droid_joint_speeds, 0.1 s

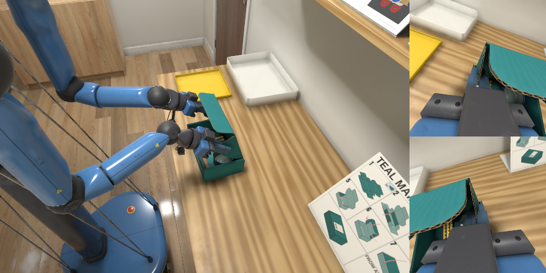R joints -26 -7 101 -36 -47 46, 546 -99 159, 83 -8 -55, -11 -99 -3, 7. L joints -23 -8 102 -35 -47 45, 544 116 159, 83 9 -55, 13 -99 3, 7. Torso joints 796. Base. Camera 323 -628 867, 18 64 -75, 96 -28 -2

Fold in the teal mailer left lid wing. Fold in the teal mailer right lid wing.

[-0.19, -0.19, -0.40, -1.53, 0.61, 1.65, 1.00, -0.17, -0.21, -0.41, -1.61, 0.70, 1.67, 1.00, 0.001, 0.000, 0.000, 0.00]
